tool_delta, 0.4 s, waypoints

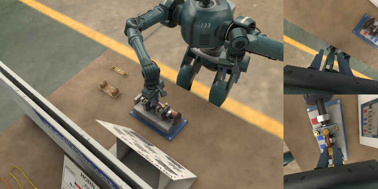R -73 998 793, 0 100 0, -67 0 -74, 13. L 259 828 747, -2 100 0, -91 -2 41, 40. Base. Camera 1141, -11 76 64, 99 14 0

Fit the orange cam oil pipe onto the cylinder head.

R499500508500499500487 L500500500 B500500500
